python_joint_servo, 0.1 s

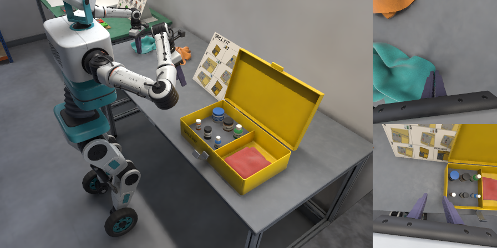R joints 93 75 -66 136 93 -101 65, 368 -295 249, 31 -3 -95, -8 -100 0, 50. L joints 78 55 -92 60 90 -77 -50, 532 477 16, 0 0 -100, -82 -57 0, 4. Torso joints 361. Base. Camera -256 -1285 994, 42 63 -65, 83 -56 -1
right.servo_j([1.621, 1.303, -1.158, 2.368, 1.622, -1.757, 1.128])
right.gripper.move(0.050)
left.servo_j([1.360, 0.961, -1.597, 1.045, 1.571, -1.337, -0.875])
left.gripper.move(0.004)
torso.move(0.361)
base.move(0.000, 0.000, 0.000)

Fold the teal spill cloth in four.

right.servo_j([1.621, 1.302, -1.158, 2.367, 1.622, -1.758, 1.128])
left.servo_j([1.358, 0.959, -1.597, 1.042, 1.572, -1.336, -0.877])
left.gripper.move(0.000)
